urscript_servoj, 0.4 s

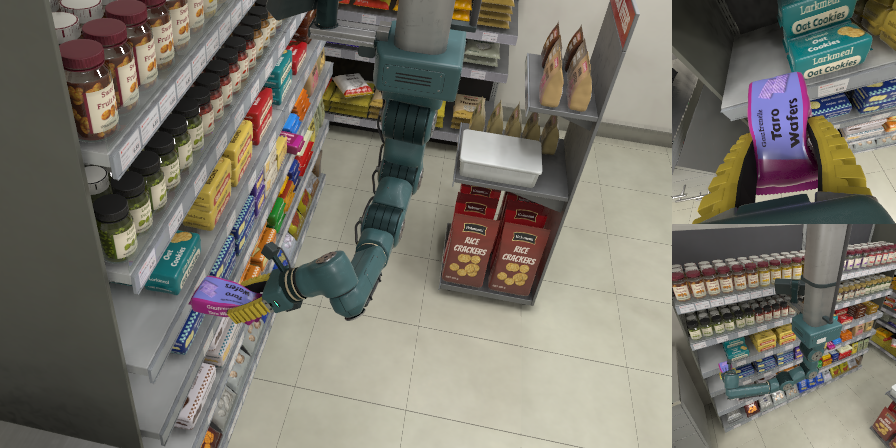R joints -84 0 64 43 -54 -95 74, 265 425 1003, 81 0 -58, 0 -100 0, 55. Torso joints 281. Base. Camera -58 1338 2039, 11 -75 -65, -98 -20 6
servoj([-1.4741, -0.0082, 1.1166, 0.7441, -0.9498, -1.6561, 1.2865])
rq_move(104)
set_torso([0.281])
set_base([0.000, 0.000, 0.0000])

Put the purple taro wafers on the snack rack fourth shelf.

servoj([-1.4741, -0.0129, 1.1186, 0.7475, -0.9505, -1.6568, 1.2853])
rq_move(108)
set_base([0.000, 0.043, 0.0000])
